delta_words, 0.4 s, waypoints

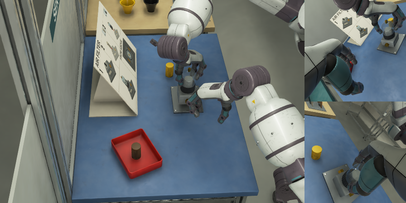R 152 1154 1273, -1 100 1, 76 0 65, 50, tips 21 22 153, 30 92 155, 5 93 155. L 204 1064 994, 1 100 0, 87 -1 -50, 60, tips 21 -18 153, 30 -99 154, 6 -98 154. Camera 2126, 1 71 70, 100 -1 0

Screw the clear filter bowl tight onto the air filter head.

R near 1 tipaway 0 open 10t501494500i500507500m500507500 L right 0 open 1t500500500i500499500m500500500
